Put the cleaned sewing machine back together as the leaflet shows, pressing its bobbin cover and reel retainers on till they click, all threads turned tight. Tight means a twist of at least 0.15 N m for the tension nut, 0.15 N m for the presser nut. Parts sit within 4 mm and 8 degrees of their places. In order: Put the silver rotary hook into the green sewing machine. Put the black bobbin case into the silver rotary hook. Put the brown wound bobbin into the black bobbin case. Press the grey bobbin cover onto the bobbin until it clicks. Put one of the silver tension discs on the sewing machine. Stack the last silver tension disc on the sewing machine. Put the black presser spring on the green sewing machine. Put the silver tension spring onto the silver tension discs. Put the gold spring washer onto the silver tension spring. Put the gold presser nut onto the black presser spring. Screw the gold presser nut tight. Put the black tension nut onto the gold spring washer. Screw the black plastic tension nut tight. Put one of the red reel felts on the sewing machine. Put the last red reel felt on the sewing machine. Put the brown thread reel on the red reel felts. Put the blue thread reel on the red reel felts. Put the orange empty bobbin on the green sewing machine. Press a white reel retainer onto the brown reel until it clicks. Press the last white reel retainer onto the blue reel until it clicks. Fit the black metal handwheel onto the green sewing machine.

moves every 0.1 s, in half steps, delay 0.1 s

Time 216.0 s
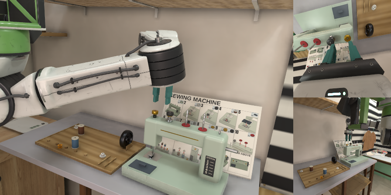C516 R516565469500600499413501550041e510515384

R406538556e492512557
R407542555e490514561
R409542555e488520564
R411544556e485522567
R411546556e480522571
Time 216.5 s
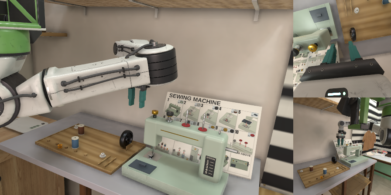C516 R491575484500600499413501550041e508519400

R410546554e476520571
R410546554e471526575
R410548554e466528575
R411546556e460524574
R409546555
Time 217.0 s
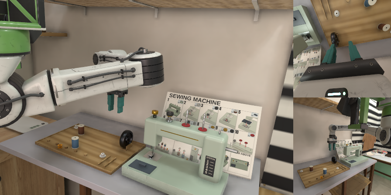C516 R468588499500600499413501550041e501525420

R410546554
R410546554
R412548555e439528572
R411548556e434528567
R412546555e429530564
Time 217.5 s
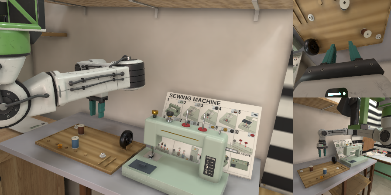C516 R444601514500600499413500550041e487533440

R413546553e427532560
R427538543e433526548
R447526531
R474512518
R492504507
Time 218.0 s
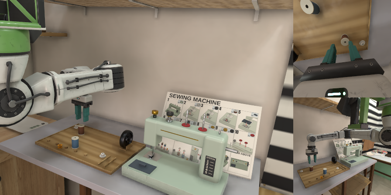C516 R424611526500600499413501550041e469540454

hold
hold
hold
R500516500
R499536502502502501500
R499548502
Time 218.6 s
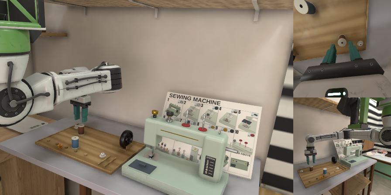C516 R423613527500600500413500550041e468541455

R502548501
R500538500
R500526500e497508501
R500512500
hold
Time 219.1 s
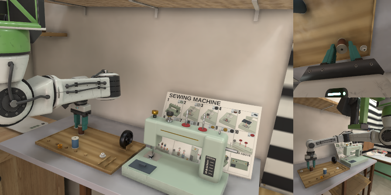C516 R423624527500600500414500550041e467548455

hold
R498498499500500500480
hold
hold
hold
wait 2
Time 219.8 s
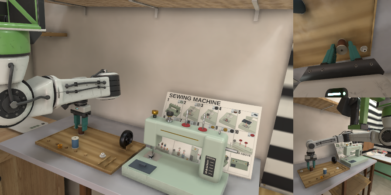C516 R422624527500600500414500550035e467548455

hold
hold
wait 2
R503470499
R506438497
R530422482
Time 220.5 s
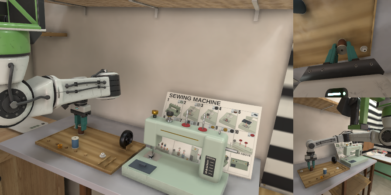C516 R423623527500600500414500550030e467547455

R553426465e557452465
R572434455
R578442451
R585448448e565462442
R586448446e561458437
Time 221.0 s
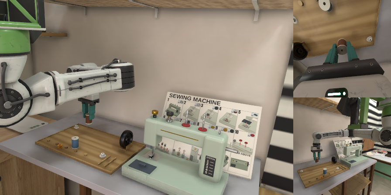C516 R437604519500600501414499550030e481536445

R583448447
R583450447498498499500
R585448448
R583450447e543470432
R583450447e539464428
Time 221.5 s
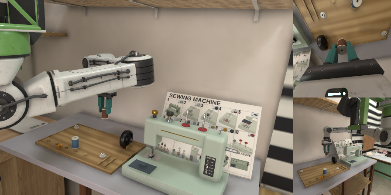C516 R459591505500600501413500550030e496527427

R583450447
R585450448
R585448448
R583450447e521474432
R583450447e516472432
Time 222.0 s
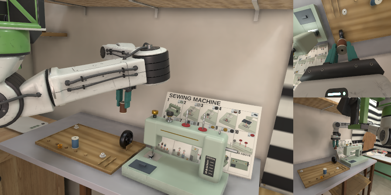C516 R481577491500600501413500550030e505520408

R584448450e513476439
R585450448e510480439
R585452448e507480445
R586454446e505484448
R585454448e503486452
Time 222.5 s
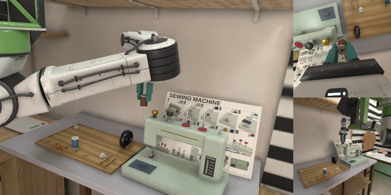C516 R503564477500600500413500550030e509514391

R586454446e501486455
R586456446e500486462
R586458446e498488465
R586458446e497488471
R583458447e498488478
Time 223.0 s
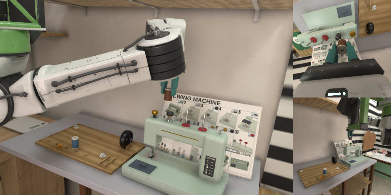C516 R526553463500600500413500550030e509511380

R568466457e498490487
R548476469
R525486484
R510494494
hold
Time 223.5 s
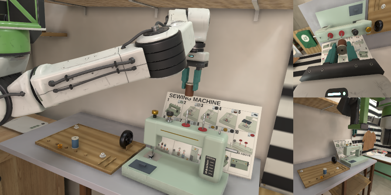C516 R542545453500600500413500550030e509509376

hold
R498500499500498500500
hold
hold
hold
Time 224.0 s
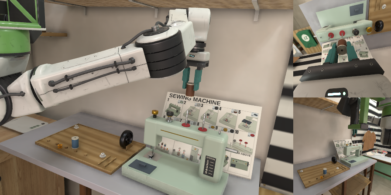C516 R542545453500600500413500549030e509509376

R498528499
R496558498
R496564498
R499552497e507524490
R498542499e504514493
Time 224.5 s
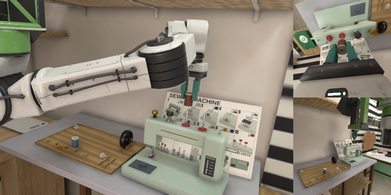C516 R541556452500600500413500549030e510514374

R500538500
R500534500
R500534500
R498534499
R500534500
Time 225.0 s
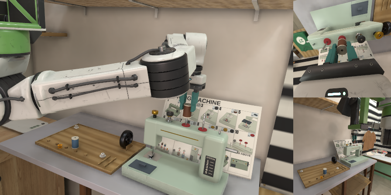C516 R541566452500600500413500549030e511519373

R500532500
R498530499
R498518499
hold
hold
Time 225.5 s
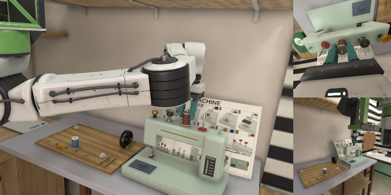C516 R541573452500600500413500549030e512524372

hold
R500500500500500500510
hold
hold
hold
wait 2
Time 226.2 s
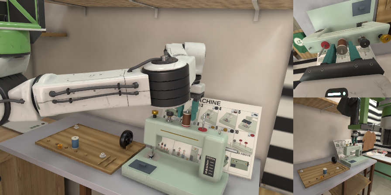C516 R541573452500600500413500549040e512524372

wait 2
R498466499e496476503
R495436502e494460508
R473424508e491454509
R445436518e491460509
R418464526e494474508
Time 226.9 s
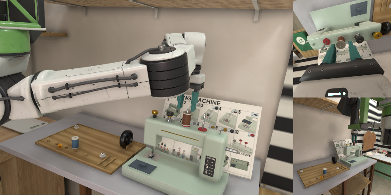C516 R539563453500600500413500549040e511517373

R401498533e498490512
R395522534e499498518
R394528536e499500522
R395534534e501506528
R398540534e502510535
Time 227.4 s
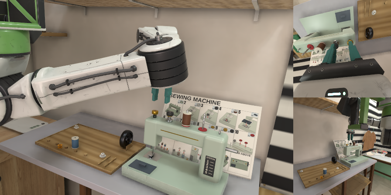C516 R514562461501600500413501549040e510514376

R401544533e502514539
R401548533e499516547
R403552532499502502500e498516551
R404554530e496516554
R404556530e494520558
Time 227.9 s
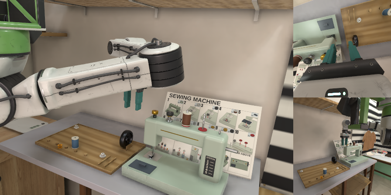C516 R488574470501600500413501550040e510517388

R406556531
R406556531
R406556531
R406558531e478530575
R406556531e473528576
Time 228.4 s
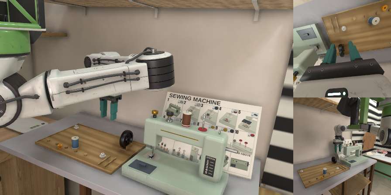C516 R463589479500600499413501550040e507524405

R406556531e467532578
R406556531e464538576
R406558531e456538578
R410554529
R425544526
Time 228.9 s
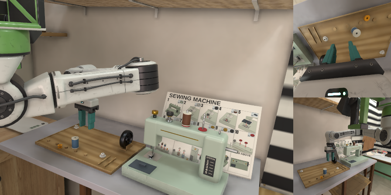C516 R438604487500600499413501550040e497533427

R445532518
R470518509
hold
hold
hold
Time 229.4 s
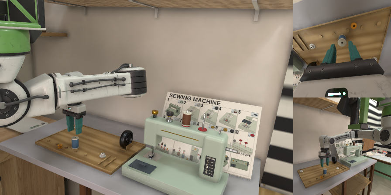C516 R426612491500600499413500550040e490538436

hold
hold
hold
R502498501
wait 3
R500518500
R500538500
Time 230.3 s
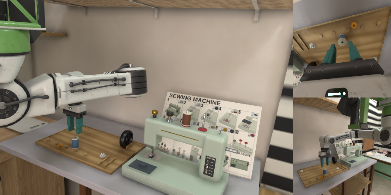C516 R426612491500600499413500550040e490538436

R500548500e496528503
R500548500e496524503
R500540500e496520503
R500526500e501514498
R498510499
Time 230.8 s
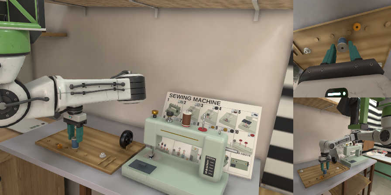C516 R426623491500600499413500550040e490545437

hold
R500500500
R500500500502500501481
hold
hold
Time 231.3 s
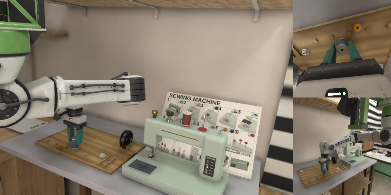C516 R426625491500600500413500550040e490546437

hold
hold
hold
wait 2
R501470498
R506440497
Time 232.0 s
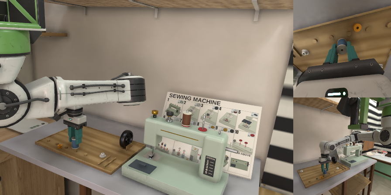C516 R426625491500600500413499550031e490546436

R530422491
R556422480
R574428472e545442438
R582436469
R587440469
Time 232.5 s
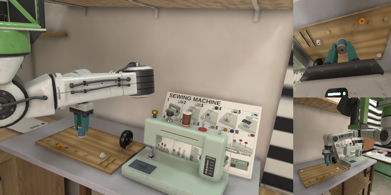C516 R436607487499600501413499550031e497534427

R590442469
R590444469
R588444468e525464427
R587444469e520462429
R589442470
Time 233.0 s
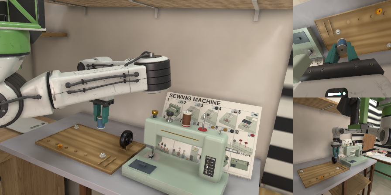C516 R460591479499600500413499550031e507525407

R590444469498500499500
R588444468
R588444468e505472439
R588442468e503472445
R590444469e502478446
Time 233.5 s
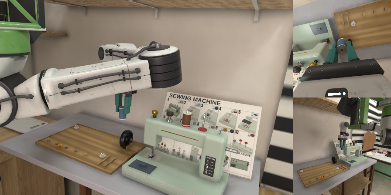C516 R483577471500600500413500550031e510517389

R590446469e501484453
R590450467e498482458
R593452466
R595456467
R596460465
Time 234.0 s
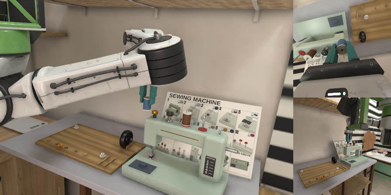C516 R507563462499600500413500550031e510513377

R596464465e498492478
R599466464e497490485
R598466466e497492494
R599466464e497496501
R596466465e498494508
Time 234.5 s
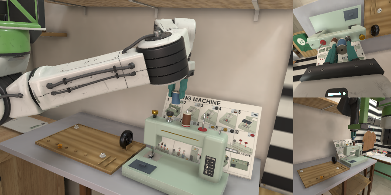C516 R533553453499600500413499550031e509511372

R593468466e499492515
R576474473
R556482480
R530490491
hold
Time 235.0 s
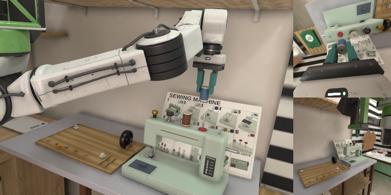C516 R554546445499600500413499550031e509510376

R500498500
hold
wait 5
R499500502
hold
hold
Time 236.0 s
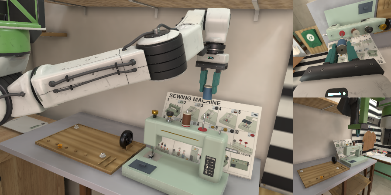C516 R556545445500600500413500550031e509510376

hold
R498528499
R498556499
R498566499e508530481
R498554499
R501542498501500498500
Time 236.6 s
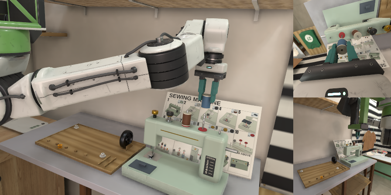C516 R555555445500600500413500550031e511515374

R500536500
R498534499
R500534500
R500534500
R500534500
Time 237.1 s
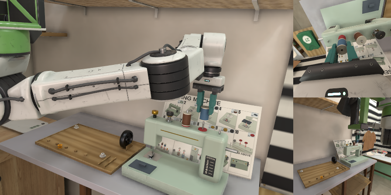C516 R555565445501600500413501550031e512520372

R498532499
R498530499e501510494
R500520500
hold
hold
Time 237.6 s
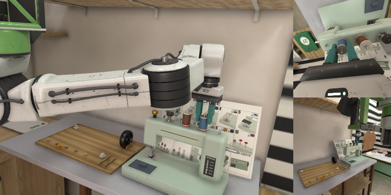C516 R555573445501600500413500550031e512524371

hold
R500500500500500500510
hold
hold
hold
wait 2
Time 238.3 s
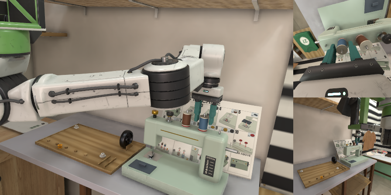C516 R556573445500600500413500550041e512524371

R498498499
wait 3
R500468500
R497436501500500500490
R478414507
R454418514e489450503
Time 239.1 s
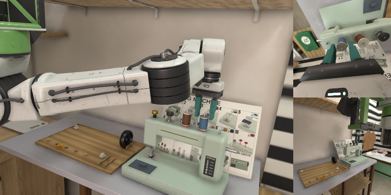C516 R555566445501600500413500550041e512521371

R424442523e489458494
R403470528e492474489
R393494531e496488491
R390506532e496490498
R390518532e498494504
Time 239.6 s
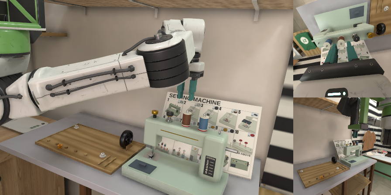C516 R535554451501600500413501550031e510512370

R392526533e501498512
R394536532e502506517
R398546529e503510524
R401552528e504514530
R402552529e503512536
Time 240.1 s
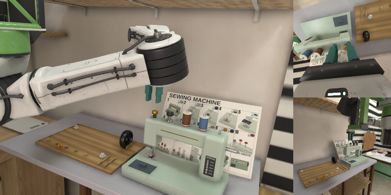C516 R507562459501600500413501550031e510512374

R403554528
R403556528
R403556528
R405556529
R405556529e494522567
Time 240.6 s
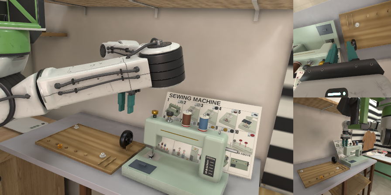C516 R482576467501600500413501550031e510517386

R403556528e489520571
R404556526e485522574
R406556527e481528578
R405556529e477536581
R405556529e468534585
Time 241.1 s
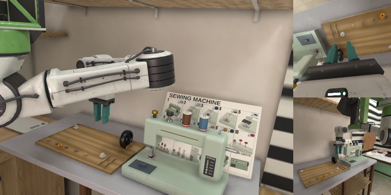C516 R457592474501600500413501550031e507523405

R403556528
R405554529
R403556528
R406556527
R406556527e441540575
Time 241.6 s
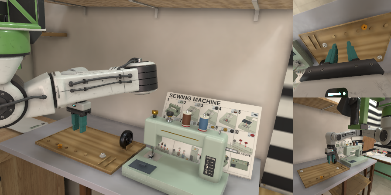C516 R431607482501600500413501550031e497534428

R409556526
R425548521
R449536515
R473518508
R490506501
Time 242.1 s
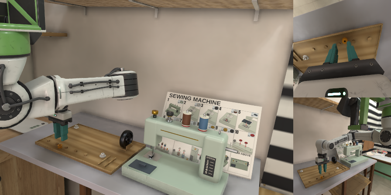C516 R411620488501600499413501550031e482544444

hold
hold
hold
R499518502e497508501
R499536502e494514503
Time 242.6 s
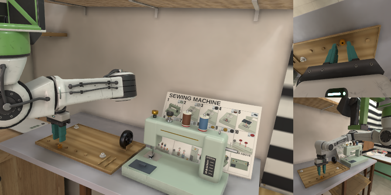C516 R409621488500600500413500550031e481545445

R499538502
R500528500
R500514500
hold
R500500500500502500500
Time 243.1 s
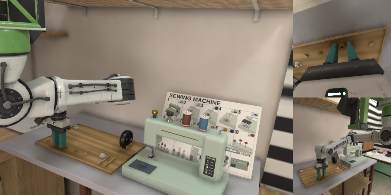C516 R409629488500600500413500550031e480549445

R500498500500502500479
hold
hold
hold
hold
hold
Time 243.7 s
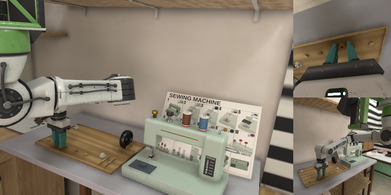C516 R409629488500600500414500551026e480549445

hold
hold
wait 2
R501468498
R508438498
R535424489
